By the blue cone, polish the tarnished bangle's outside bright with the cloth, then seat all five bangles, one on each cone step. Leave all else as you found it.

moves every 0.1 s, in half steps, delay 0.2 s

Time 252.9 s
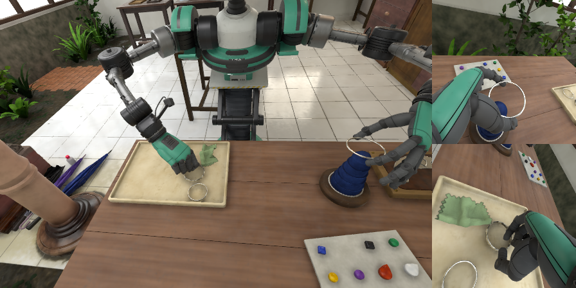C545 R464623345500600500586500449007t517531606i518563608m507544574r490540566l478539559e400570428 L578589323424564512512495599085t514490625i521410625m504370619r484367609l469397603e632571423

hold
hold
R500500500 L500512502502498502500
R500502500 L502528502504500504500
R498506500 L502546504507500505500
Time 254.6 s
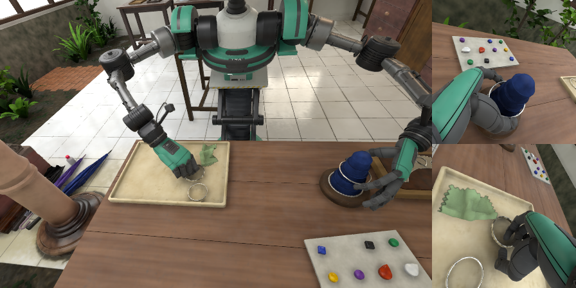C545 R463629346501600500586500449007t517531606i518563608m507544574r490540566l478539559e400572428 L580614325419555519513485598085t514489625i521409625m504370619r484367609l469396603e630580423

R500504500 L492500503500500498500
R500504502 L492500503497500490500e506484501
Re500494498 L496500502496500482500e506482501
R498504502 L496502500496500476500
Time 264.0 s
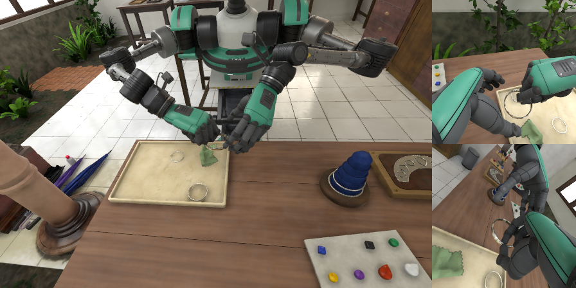C545 R484596343521597490594477477000t517538606i520552607m507545563r490543556l478542551e406567420 L500585341436577510509495599087t515504624i521402625m504402625r487401622l473405607e608570397

L474532501488500501500
L468534501488500503500
L472530503492500503500
L482520502
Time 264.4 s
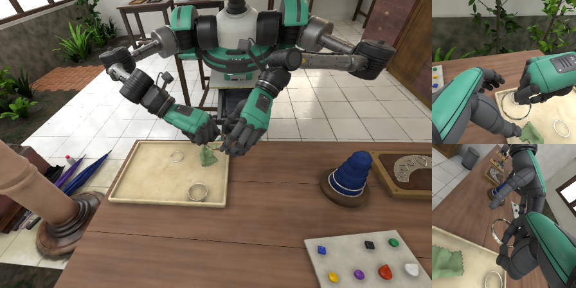C545 R484596343521597490594477476000t517538606i520552607m507545563r490543556l478542551e406567420 L496590341436577505509502600087t515504624i521402625m504402625r487401622l473405607e606574396

L492508501
hold
L500500502
hold
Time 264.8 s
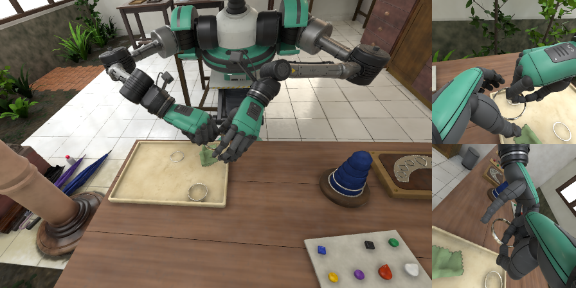C545 R484596343521597490594477477000t517538606i520552607m507545563r490543556l478542551e406567420 L493594341435576503509504599087t515504624i521402625m504402625r487401622l473405607e604575396

Lt500498500i500504500m500503500r500502500l500504502
Lt500492500i500510500m500509500r500507500l500506502
Lt500496500i500502500m500501500r500508500l500501501
Lt500494500i500503500m500502500r500508500l500501500
Lt500499500i500503500m500503500r500500499l500502501
Lt500496500i500506500m500505500r500504500
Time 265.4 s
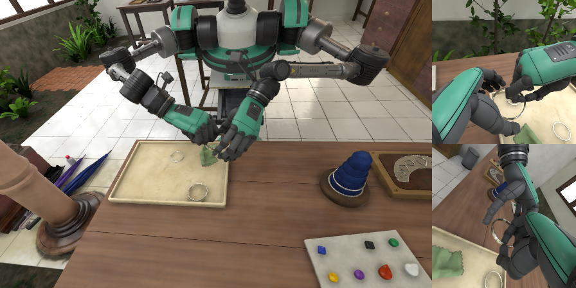C545 R484596343521597490594477477000t517538606i520552607m507545563r490543556l478542551e406567420 L493594341435576503509504599076t515499625i521408625m504406625r487408622l473409608e604575396

Lt500496500m500505500
Lt500499500i500501500m500500501
Lt500496500i500503500m500502500
Lt500499500i500501500m500502500
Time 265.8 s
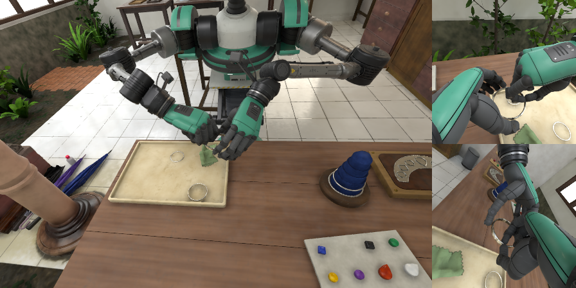C545 R484596343521597490594477476000t517538606i520552607m507545563r490543556l478542551e406567420 L493594341435576503509504599067t515494625i521413625m504411625r487413622l473412609e604575396

Lt500497500i500502500m500501500
Lt500493500i500504500m500501500r500505500l500504500
Lt500490500i500506500m500502500
Rt501505498 Lt500492500
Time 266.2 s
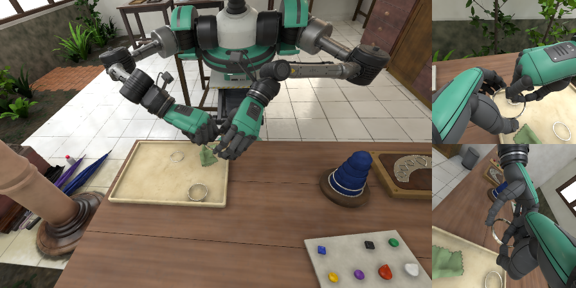C545 R484596343521597490594477476000t517538606i520552607m507545563r490543556l478542551e406567420 L493594341435576503509504599065t515493625i521414625m504412625r487413622l473412610e604575396

Lm500502500r500503500l500502499
Lt501496500i500505500
Lt501498500i500504500
Lm500494500r500494500l502502501
Lr501494500l501495499
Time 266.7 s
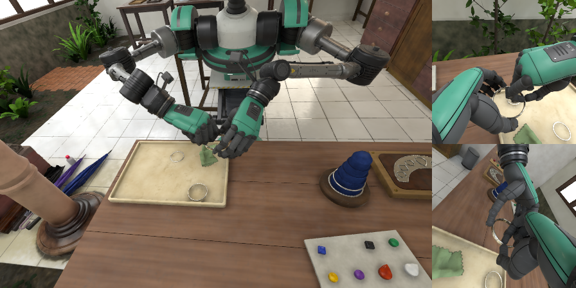C545 R484596343521597490594477476000t518538606i520552607m507545563r490543556l478542551e406567420 L493594341435576503509504599062t515492625i521414625m504415625r487419622l473418609e604575396

Lm500494500r501494500l501495499
Lm500494500r500494500l499495499
Lm500494500r499494500l499495499
Lm500494500r499494500l499495499
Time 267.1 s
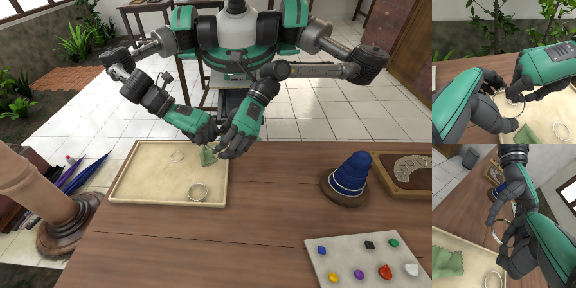C545 R484596343521597490594477476000t518538606i520552607m507545563r490543556l478542551e406567420 L493594341435576503509504599066t515493625i521415625m504408625r488413622l474414608e604575396

Lm500494500r499494499l499495499
Lm500494499r500494499l499495499
Li500503500m500494499r500494499l499495498
hold
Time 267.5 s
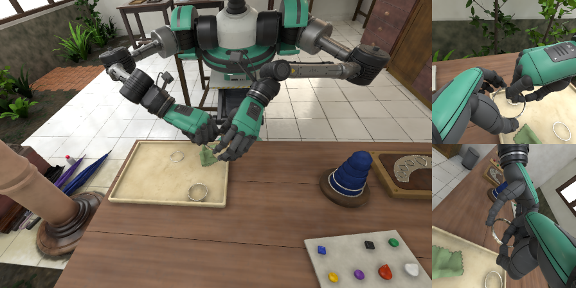C545 R484596343521597490594477476000t518538606i520552607m507545563r490543556l478542551e406567420 L493594341435576503509504599070t515493625i521415625m504400625r487405622l473407607e604575396

hold
hold
Rt501503499i500497499 Lm500485496r499486496l497489494
Rt499500500i500499500
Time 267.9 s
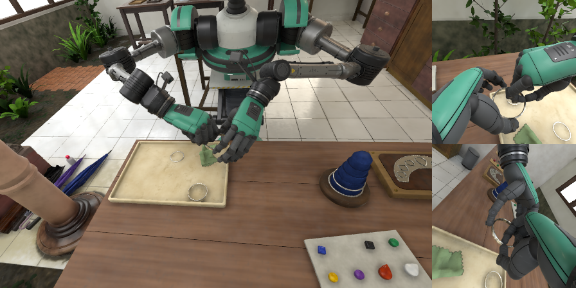C545 R484596343521597490594477476000t518538606i520552607m507545563r490543556l478542551e406567420 L493594341435576503509504599073t515493624i521415625m504396625r487400621l472403605e604575396

Rt500499500i500501500 Lm500487497r499486495l497489494
Rt500498500i500502500 Lm500493498r499487494l497490493
Rt500498500i500503500 Lm500494499r499489495l497491493
R500500502t500497500i500503500 Lm500495499r499492497l497493494
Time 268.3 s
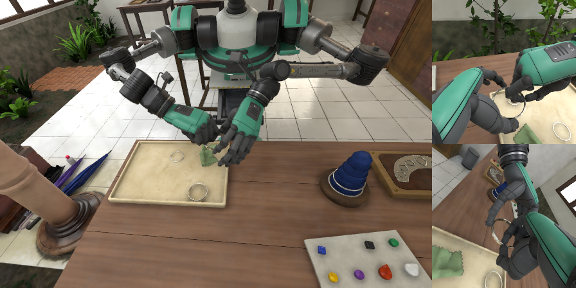C545 R484596343521597490594477476000t517536606i519553608m507545563r490543556l478542551e406567420 L493594341435576503509504599081t515493625i521415625m504379621r486382615l468389598e604575396

Rt500495500i499507500m500499504r500498503l501498502
Rt500497500m500498507r501497504l500499503
Ri499505500m500499508r500498507l501498505
Rm500500506
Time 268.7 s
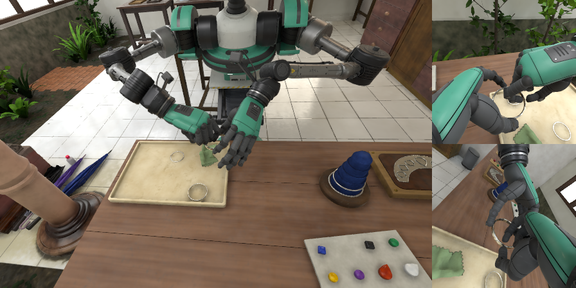C545 R484596343521597490594477477005t517532606i519560608m507544566r490541559l478540553e406567420 L493594341435576503509504599083t515493625i521415625m504374620r485374612l465382592e604575396

R500494500m499500504r500500504l500500503 L506498499
R498488502m499500503l500500503 L518496496
R492478503m500500502r500500502l500500502 L537494492
R482472506 L559492488e543488524
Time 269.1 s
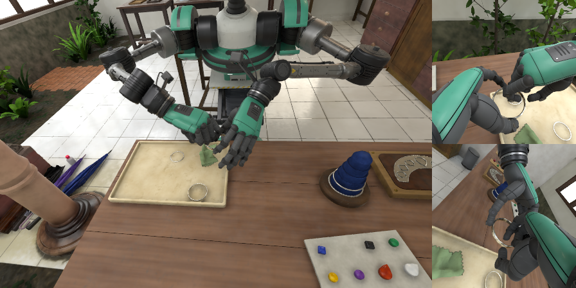C545 R484595343521597490594477476006t517532606i518562608m506543573r490540564l478540558e406567421 L494593341435576503509504599083t515493624i521415625m504374620r485374612l465382592e605575396

R480480502500502500500r500500501l501500501 L575490484e552484533
R483500496502506502500 L583488484
R484524484505512506500 L587486483
R479546472507518511500e505498493 L587490483
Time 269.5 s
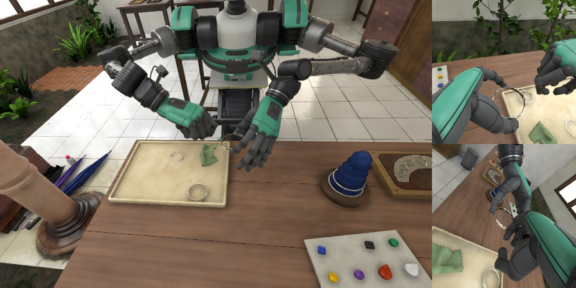C545 R480592343521597489594477475006t517532606i518562608m506543574r490540566l479539559e405566422 L509591337435576503509504599083t515493624i521415625m504374620r485374612l465382592e615573403

R474562460509524513500e511498487 L589490481
R467572453512530515500e516502482 L586490479
R465578453512530515500e520506480 L587490481502502500500
R467576455510528515500 L587492481502502502500
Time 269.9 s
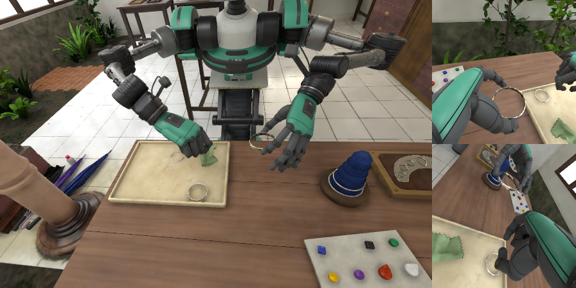C545 R474606335509599495589489456006t517532606i518562608m506543574r490540566l479539559e407566419 L529589333435576503509504599083t515493625i521415625m504374620r485374612l465382592e625571412

R474570462507522513500 L589494481505500506500
R479558470505516510500 L589498481507500507500
R484544480503510506500 L589500481507500507500
R491528489 L589500481507502507500
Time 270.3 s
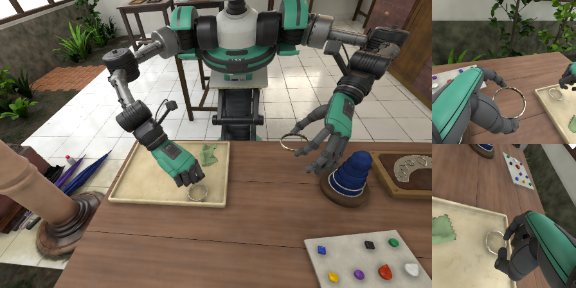C545 R469619328501600500583499444006t517532606i518562608m506543574r490540566l479539559e411568415 L545588330433574505510502600083t515493625i521415625m504374620r485374612l465382592e630570419

R496516496500502502500 L589500481507502509500
L589500481507500509500
R500500500 L587500481507500509500e505496508
L581502484507500507500e502496504
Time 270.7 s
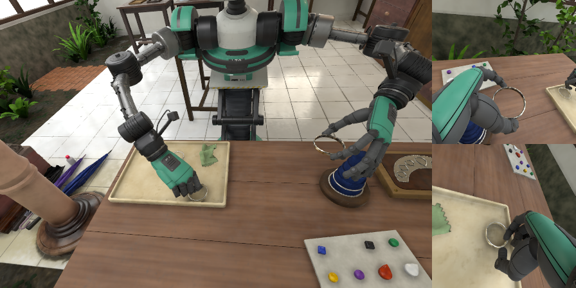C545 R467623326500600500581500442006t517532606i518562608m506543574r490540566l479539559e413570414 L564588326428569509510498599083t515493625i521415625m504374620r485374612l465382592e633570423

L567500485505500506500e500498500
L547502489504500504500
L527500493502500504500
hold
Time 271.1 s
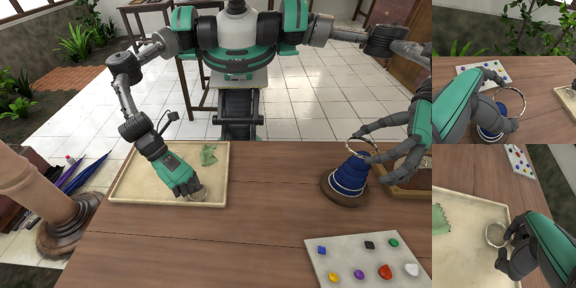C545 R467623326500600500581500442006t517532606i518562608m506543574r490540566l479539559e413570414 L578588323425565512511495599083t515493625i521415625m504374620r485374612l465382592e633570424

hold
hold
hold
R500500500 L500512502
R502504502 L502526502502500500500
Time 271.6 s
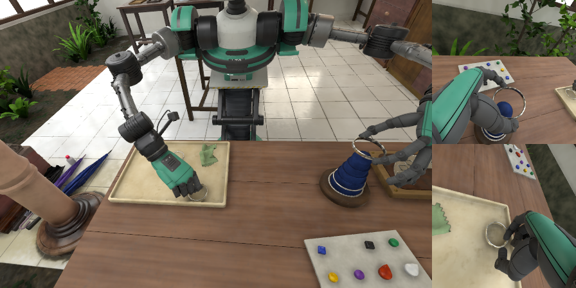C545 R467623326500600500581500442006t517532606i518562608m506543574r490540566l479539559e413570414 L579588323424564512511494599083t515493625i521415625m504374620r485374612l465382592e633570423

R504508504 L502540502
R505510506 L502548500502500502500
R503512506 L502552502
R503514506 L502548502
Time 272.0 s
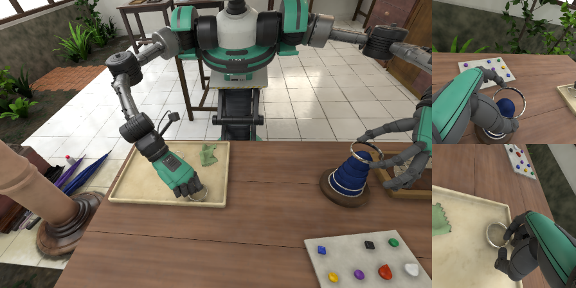C545 R468624327500600500581500442006t517532606i518562608m506543574r490540566l479539559e413570415 L580596323424564513511493599083t515493625i521415625m504374620r485374612l465382592e633572424

R502514504 L502534502502500500500
R502512502 L502524500
R500510502 L502520500
R500508502 L502518500
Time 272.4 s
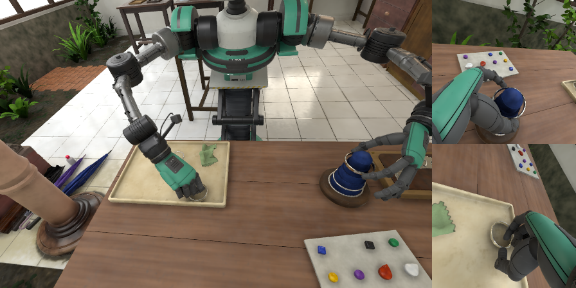C545 R468627328500600500581500442006t517532606i518562608m506543574r490540566l479539559e412572415 L580603323424563513511492599083t515493624i521415625m504374620r485374612l465382592e632574424

R500508500 L502514500
R500508500 L500510502
R500508500 L496506502
R500506502 L492500503
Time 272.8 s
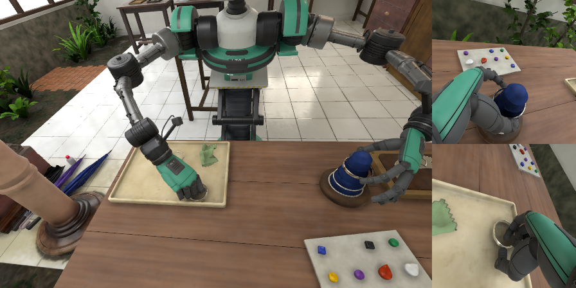C545 R469629328500600500581500442006t517532606i518562608m506543574r490540566l479539559e413573415 L581607323424564513511492599083t515493625i521415625m504374620r485374612l465382592e632575424

R500504502 L492498501497500490500
L494500501496500482500
L496500500496500476500
Ri499500500 L496504500496500476500
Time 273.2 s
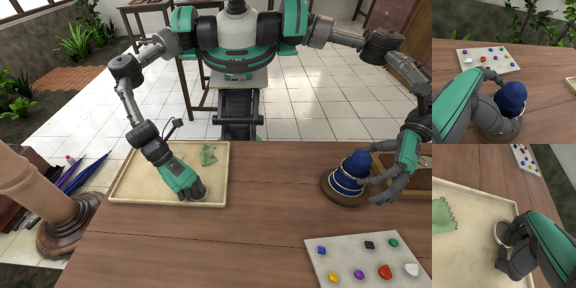C545 R469630328500600500581500442006t517532606i518562608m506543574r490540566l479539559e413573415 L580608323428568512510493599083t515493624i521415625m504374620r485374612l465382592e632574424

L498506500
L500510500
hold
Ri499500501 L500502500
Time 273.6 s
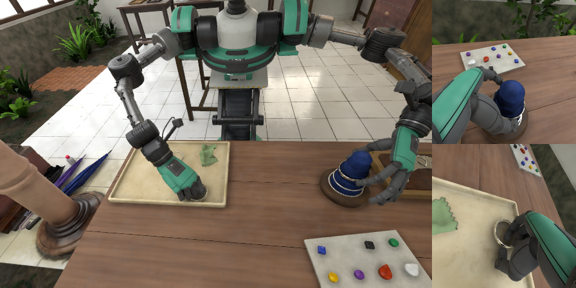C545 R469630328500600500581500442006t517532606i518562607m507543574r490540566l479539559e413573415 L579609323436576511509494599083t515493624i521415625m504374620r485374612l465382592e633573424

hold
hold
Lt499506500i500491500m500496499r500495497
Lt498510500i500488499
Lt498512500i500488499m500496499r500495498
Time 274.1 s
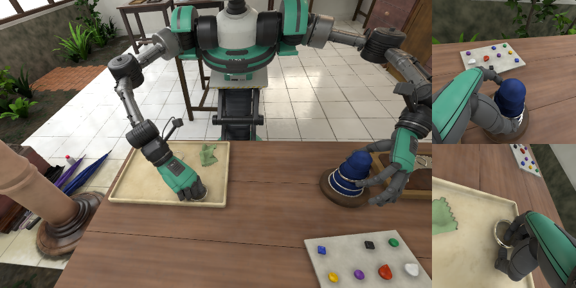C545 R469630328500600500581500442006t517532606i518562608m507543574r490540566l479539559e413573415 L580610323435576511510494599086t515494625i521413625m504373620r485372611l465382592e633573424

R498504500 Lt499504500i500494500r500497498
L500500500t501499500i500500501m500498500r500498499
hold
Lt501500500
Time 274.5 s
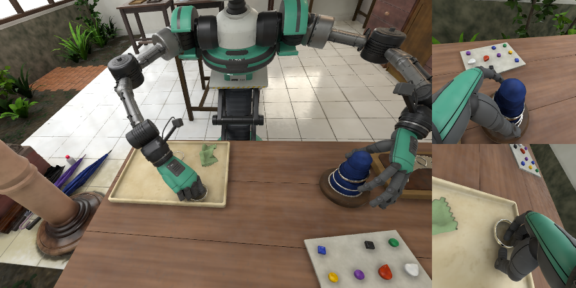C545 R469630328500600500581500442006t517532606i518562608m507543574r490540566l479539559e413573415 L580610323435576511510494599096t514503625i521402625m504369618r485367608l465382592e633573424

Lt500503499
Ri499501501 Lt499504499
Lt499504499
hold
Lt500502500
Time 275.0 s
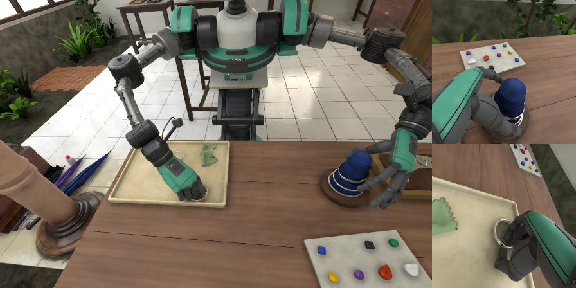C545 R469630328500600500581500442006t517532606i518562608m507543574r490540566l479539559e413573415 L580610323435576511510494599096t514507624i521404626m504368619r485366608l465382592e633573424

Rt500503500i500498501
Rt500505500i500495501
Lt500499500
R498502500i500495500
Ri501495500
